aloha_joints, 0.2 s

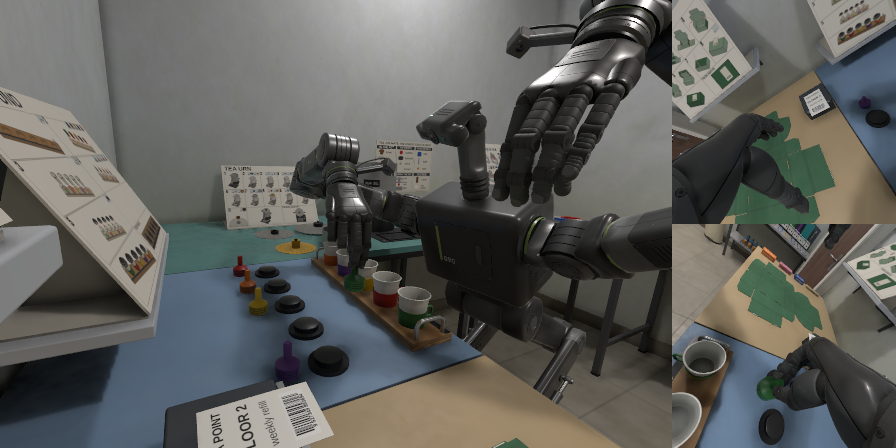R joints 129 29 -81 101 102 -64 10, 523 26 147, 3 6 -100, 40 91 7, 5, tips 15 35 125, 24 55 126, 7 55 126, -10 41 61, -21 40 56. L joints 153 56 -80 94 94 -103 39, 516 301 303, 0 -1 -100, -100 0 0, 96, tips 15 12 123, 21 -106 124, 4 -106 125, -13 -107 122, -28 -104 102. Torso joints 72. Base. Camera 861 443 327, -56 -80 -21, -82 57 3
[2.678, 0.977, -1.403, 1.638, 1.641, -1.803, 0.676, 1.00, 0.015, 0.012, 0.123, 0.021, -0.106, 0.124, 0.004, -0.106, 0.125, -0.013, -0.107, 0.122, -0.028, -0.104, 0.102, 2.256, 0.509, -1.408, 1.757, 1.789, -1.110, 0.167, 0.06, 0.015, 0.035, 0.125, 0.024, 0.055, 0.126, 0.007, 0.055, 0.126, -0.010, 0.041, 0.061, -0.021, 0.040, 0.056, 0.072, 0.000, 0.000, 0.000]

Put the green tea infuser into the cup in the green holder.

[2.677, 0.977, -1.404, 1.638, 1.640, -1.802, 0.677, 1.00, 0.015, 0.012, 0.123, 0.021, -0.106, 0.124, 0.004, -0.106, 0.125, -0.013, -0.107, 0.122, -0.028, -0.104, 0.102, 2.287, 0.482, -1.403, 1.883, 1.762, -1.079, 0.309, 0.00, 0.016, 0.041, 0.124, 0.023, 0.051, 0.125, 0.006, 0.052, 0.125, -0.010, 0.041, 0.061, -0.021, 0.040, 0.056, 0.073, 0.000, 0.000, 0.000]
